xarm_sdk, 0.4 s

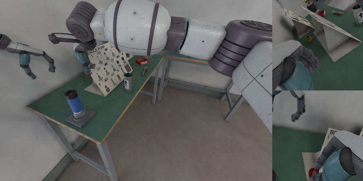R 740 283 235, 4 2 -100, 82 57 4, 0, tips 21 44 153, 24 72 154, 9 56 79. L 758 543 209, -1 0 -100, -91 42 1, 70, tips 21 -13 153, 33 -103 155, 9 -103 155. Base. Camera 252 6 494, 80 6 -60, 7 -100 0
right.set_servo_cartesian([739.6, 283.2, 234.7, 177.7, 0.2, 124.7])
right.set_gripper_position(0)
right.move_thumb(21.5, 44.3, 152.8)
right.move_index(24.3, 72.0, 154.3)
right.move_middle(8.7, 55.6, 78.9)
left.set_servo_cartesian([758.0, 542.9, 208.6, 179.3, -0.1, -114.6])
left.set_gripper_position(497)
left.move_thumb(21.4, -13.1, 153.2)
left.move_index(33.4, -102.8, 154.8)
left.move_middle(9.5, -103.3, 155.0)
base.move(0.0, 0.0, 0.0)

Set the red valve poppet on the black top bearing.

right.set_servo_cartesian([656.1, 331.7, 224.9, 177.9, -0.2, 141.0])
right.move_thumb(22.5, 50.5, 151.1)
right.move_index(25.1, 66.3, 152.5)
right.move_middle(8.7, 55.6, 78.7)
left.set_servo_cartesian([758.0, 542.9, 208.5, 179.3, -0.1, -114.6])
left.set_gripper_position(495)
left.move_thumb(21.5, -13.3, 153.9)
left.move_index(33.4, -103.0, 154.8)
left.move_middle(9.5, -103.5, 155.0)
base.move(0.1, 0.0, 0.0)
